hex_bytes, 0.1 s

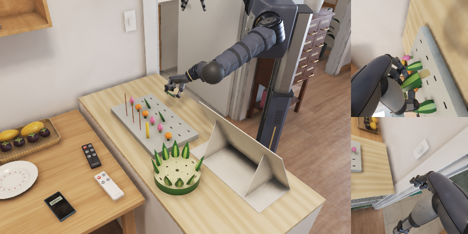R 109 504 1663, 0 100 0, -100 0 6, 96, tips 15 -12 123, 21 106 124, 4 106 125, -13 107 122, -28 104 102. L -16 845 1304, -45 70 -56, 78 1 -62, 17, tips 17 -24 106, 17 -69 107, 6 -44 68, -10 -41 60, -22 -40 54. Base. Camera 959, 1 60 80, 100 -2 0

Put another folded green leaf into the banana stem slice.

8008008008008008000008008008008008008008008008008008008008008008007BC7DE82B85274584AD99800800800800800800800800800800800800800800800800800800
